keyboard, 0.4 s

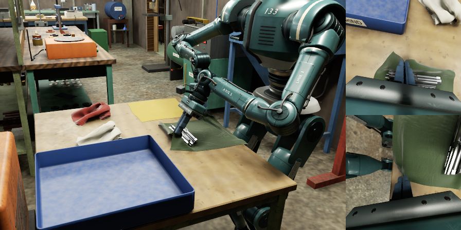R 136 471 1238, 8 99 -15, -73 -5 -69, 2. L 26 466 1020, -48 85 -21, -34 4 94, 2. Base. Camera 518, 1 37 93, 100 -2 0

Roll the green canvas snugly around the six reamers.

R> x2 L> z2
